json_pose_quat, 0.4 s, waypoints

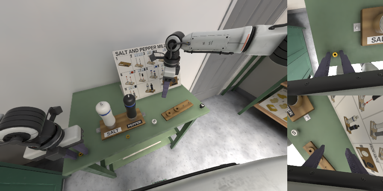R 518 -221 86, 0 0 -100, 90 -43 0, 72. L 302 221 13, 0 0 -100, 21 -98 0, 32. Base. Camera 148 -17 468, 68 -14 -72, -21 -98 0
{"right": {"position": [0.518, -0.221, 0.086], "rotation": [0.000, 0.845, 0.535, 0.000], "gripper": 0.072}, "left": {"position": [0.302, 0.221, 0.013], "rotation": [0.001, 0.994, 0.106, -0.001], "gripper": 0.032}, "base": [0.000, 0.000, 0.000]}

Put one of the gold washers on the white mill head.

{"left": {"position": [0.302, 0.222, 0.013], "rotation": [0.000, 0.994, 0.106, -0.001], "gripper": 0.009}}
